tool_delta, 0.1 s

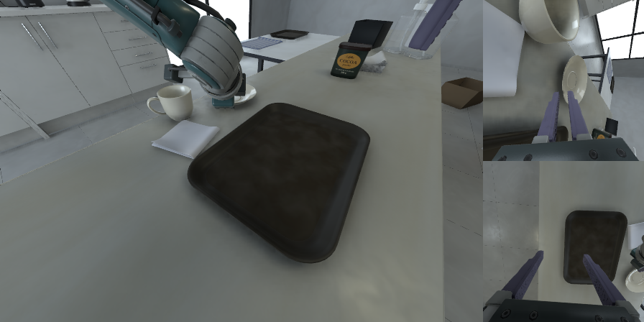R 161 15 109, 0 100 0, -76 0 65, 80. L -32 189 406, 1 60 80, 1 -80 60, 16. Camera 240, 0 72 69, 100 0 0

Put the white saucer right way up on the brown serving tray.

L500500509
